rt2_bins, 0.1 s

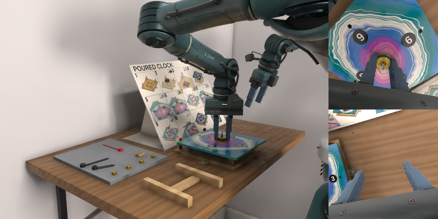R 366 -229 133, 32 0 -95, 6 -100 2, 76. L 351 -8 57, 0 0 -100, 78 63 0, 24. Base. Camera -147 773 354, 67 -71 -23, -72 -69 0

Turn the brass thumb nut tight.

0 128 128 128 128 128 128 79 128 128 128 128 128 127 164 128 128 128
